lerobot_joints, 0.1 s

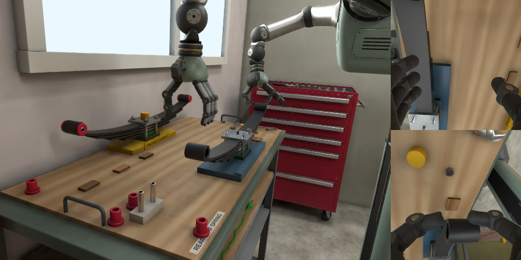R joints 107 63 -125 116 -63 18 -54, 396 -274 137, -19 29 -94, -95 -29 11, 27, tips 0 -24 129, 23 103 129, 0 21 130, -23 102 129. L joints 116 58 -123 118 -74 7 -33, 455 318 190, -1 1 -100, 100 0 -1, 93, tips 0 56 145, 23 -54 147, 0 -54 147, -23 -54 147. Torso joints 806. Base. Camera 150 967 343, 39 -89 -26, -91 -41 5
{"right_j1.pos": 106.7, "right_j2.pos": 63.3, "right_j3.pos": -124.7, "right_j4.pos": 116.5, "right_j5.pos": -62.8, "right_j6.pos": 17.6, "right_j7.pos": -54.3, "right_grip.pos": 22, "right_thumb_x.pos": 0.0, "right_thumb_y.pos": -23.5, "right_thumb_z.pos": 129.0, "right_index_x.pos": 23.0, "right_index_y.pos": 103.0, "right_index_z.pos": 128.7, "right_middle_x.pos": 0.0, "right_middle_y.pos": 21.3, "right_middle_z.pos": 130.4, "right_ring_x.pos": -23.0, "right_ring_y.pos": 102.4, "right_ring_z.pos": 128.9, "left_j1.pos": 115.6, "left_j2.pos": 57.6, "left_j3.pos": -123.2, "left_j4.pos": 117.6, "left_j5.pos": -74.4, "left_j6.pos": 6.7, "left_j7.pos": -33.2, "left_grip.pos": 73, "left_thumb_x.pos": 0.0, "left_thumb_y.pos": 56.2, "left_thumb_z.pos": 144.9, "left_index_x.pos": 23.0, "left_index_y.pos": -54.1, "left_index_z.pos": 147.0, "left_middle_x.pos": 0.0, "left_middle_y.pos": -54.1, "left_middle_z.pos": 147.0, "left_ring_x.pos": -23.0, "left_ring_y.pos": -54.0, "left_ring_z.pos": 147.0, "t1.pos": 805.7, "forward.pos": 0.0, "left.pos": 0.0, "turn_left.pos": 0.0}

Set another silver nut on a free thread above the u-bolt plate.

{"right_j1.pos": 98.7, "right_j2.pos": 62.2, "right_j3.pos": -123.3, "right_j4.pos": 112.9, "right_j5.pos": -59.7, "right_j6.pos": 13.8, "right_j7.pos": -58.9, "right_grip.pos": 21, "right_thumb_x.pos": 0.0, "right_thumb_y.pos": -23.6, "right_thumb_z.pos": 129.0, "right_index_x.pos": 23.0, "right_index_y.pos": 103.2, "right_index_z.pos": 129.0, "right_middle_x.pos": 0.0, "right_middle_y.pos": 21.4, "right_middle_z.pos": 130.3, "right_ring_x.pos": -23.0, "right_ring_y.pos": 102.5, "right_ring_z.pos": 128.9, "left_j1.pos": 115.6, "left_j2.pos": 57.7, "left_j3.pos": -123.2, "left_j4.pos": 117.6, "left_j5.pos": -74.4, "left_j6.pos": 6.7, "left_j7.pos": -33.2, "left_grip.pos": 74, "left_thumb_x.pos": 0.0, "left_thumb_y.pos": 56.5, "left_thumb_z.pos": 144.9, "left_index_x.pos": 23.0, "left_index_y.pos": -53.8, "left_index_z.pos": 146.9, "left_middle_x.pos": 0.0, "left_middle_y.pos": -53.7, "left_middle_z.pos": 146.9, "left_ring_x.pos": -23.0, "left_ring_y.pos": -53.6, "left_ring_z.pos": 146.9, "t1.pos": 805.5, "forward.pos": 0.0, "left.pos": -0.1, "turn_left.pos": 0.0}
